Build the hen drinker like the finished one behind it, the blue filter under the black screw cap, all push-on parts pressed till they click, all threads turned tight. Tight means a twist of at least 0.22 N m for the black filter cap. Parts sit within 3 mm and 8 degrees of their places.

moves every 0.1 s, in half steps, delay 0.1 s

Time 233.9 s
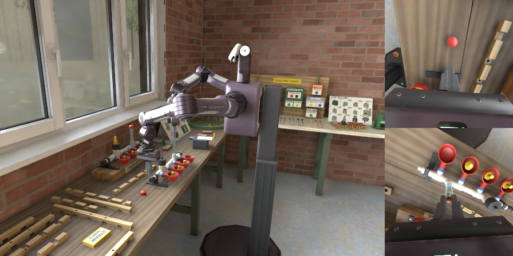C516 R474630646500600500519500402011e519538702 L447657567500600500405500532000e494557519

R504520502
hold
hold
hold
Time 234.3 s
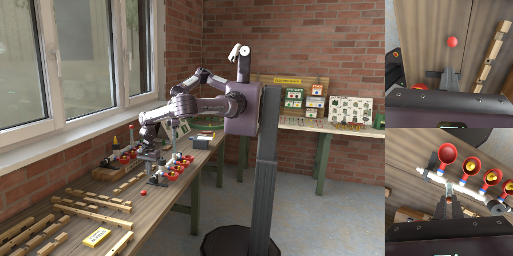C516 R474634646500600500518500402011e518540702 L446657567500600500405500532000e494557519

hold
R501500502500500500513
hold
hold
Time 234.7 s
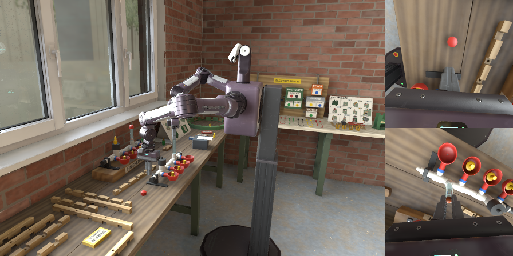C516 R474634646500600500519500402011e518540702 L447657567500600500405500532000e494557519

hold
hold
hold
R501488510500500503500
